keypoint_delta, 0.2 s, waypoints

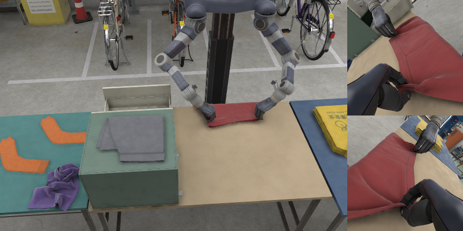R 176 1346 1313, 0 100 0, 100 0 -8, 0, tips 15 44 122, 21 58 125, 5 57 124, -13 52 122, -27 54 109. L 499 1346 1332, 0 100 0, 98 0 20, 0, tips 17 -44 121, 21 -59 125, 4 -58 125, -12 -53 122, -28 -55 109. Base. Camera 2181, -2 71 70, 100 2 0

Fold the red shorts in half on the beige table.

R500500499500500499500499499t502514494i500489496m499496499r500500500l500500500 L500500500505500501496500499t501488495i499511496m500507497r500500500l500500500 B500500500
